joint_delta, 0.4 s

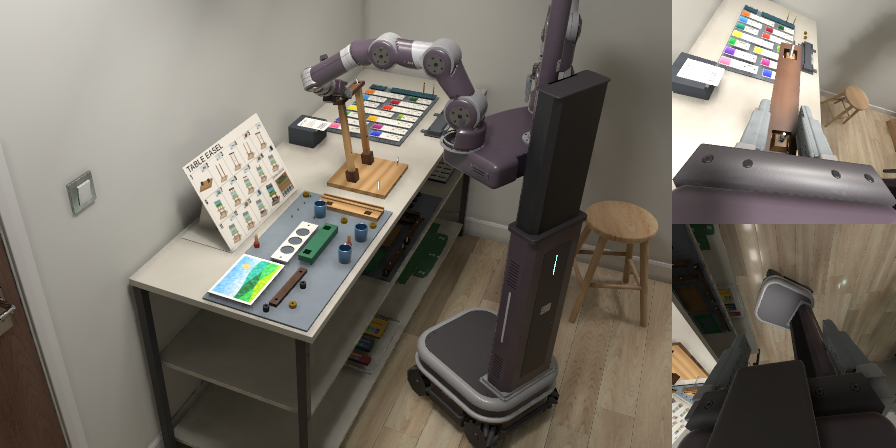R joints 47 6 25 123 0 34 7, 227 -365 1066, -11 12 -99, -81 -58 2, 94. L joints 29 32 48 46 -120 -76 -112, 561 255 1125, 34 -78 -53, -86 -48 16, 35. Torso joints 819. Base. Camera -1256 1584 2112, 68 -48 -56, -58 -81 0

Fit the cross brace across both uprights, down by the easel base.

R500500500500500500501500 L500511512500506512479490 B500500500
